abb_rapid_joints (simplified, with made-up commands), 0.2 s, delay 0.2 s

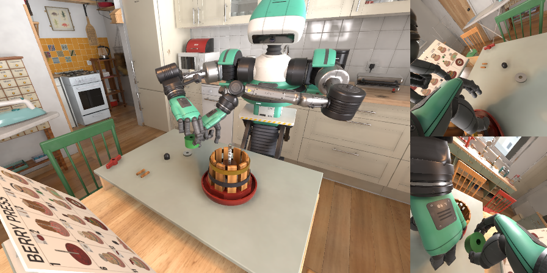R joints 85 51 -69 91 98 -69 -24, 547 -156 304, 1 0 -100, 48 88 0, 41, tips 15 18 125, 24 73 126, 6 74 126, -10 41 61, -21 40 55. L joints 86 14 -83 97 61 -66 36, 451 -146 243, 0 1 -100, -65 76 0, 53, tips 15 -13 124, 24 -81 126, 6 -81 125, -10 -40 66, -21 -39 60. Torso joints 280. Base. Camera 1035 132 595, -80 -39 -45, -43 90 -3
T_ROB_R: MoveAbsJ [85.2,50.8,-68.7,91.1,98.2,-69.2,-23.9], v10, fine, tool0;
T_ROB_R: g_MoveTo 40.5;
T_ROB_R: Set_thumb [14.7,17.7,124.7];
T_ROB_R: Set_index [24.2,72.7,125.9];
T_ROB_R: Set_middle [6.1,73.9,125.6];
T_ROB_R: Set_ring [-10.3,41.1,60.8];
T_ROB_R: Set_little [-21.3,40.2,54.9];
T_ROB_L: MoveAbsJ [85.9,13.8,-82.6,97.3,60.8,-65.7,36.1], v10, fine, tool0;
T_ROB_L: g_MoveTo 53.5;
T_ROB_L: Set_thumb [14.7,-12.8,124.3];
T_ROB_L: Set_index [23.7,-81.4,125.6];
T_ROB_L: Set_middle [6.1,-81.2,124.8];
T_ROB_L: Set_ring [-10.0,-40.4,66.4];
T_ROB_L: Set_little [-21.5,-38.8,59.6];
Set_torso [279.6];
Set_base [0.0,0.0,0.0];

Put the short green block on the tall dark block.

T_ROB_R: MoveAbsJ [88.1,42.5,-70.0,97.3,93.9,-68.7,-11.5], v300, fine, tool0;
T_ROB_R: g_MoveTo 25.5;
T_ROB_R: Set_thumb [15.7,19.6,124.3];
T_ROB_R: Set_index [24.1,71.0,125.8];
T_ROB_R: Set_middle [6.1,71.5,125.0];
T_ROB_R: Set_ring [-10.2,40.9,64.0];
T_ROB_R: Set_little [-21.3,39.2,56.9];
T_ROB_L: MoveAbsJ [81.2,-0.8,-87.1,86.2,59.1,-58.9,28.8], v300, fine, tool0;
T_ROB_L: g_MoveTo 54.0;
T_ROB_L: Set_thumb [14.8,-12.7,124.3];
T_ROB_L: Set_index [23.8,-81.6,125.6];
T_ROB_L: Set_middle [6.0,-81.7,124.8];
T_ROB_L: Set_ring [-10.1,-40.2,65.9];
T_ROB_L: Set_little [-20.7,-39.0,59.4];
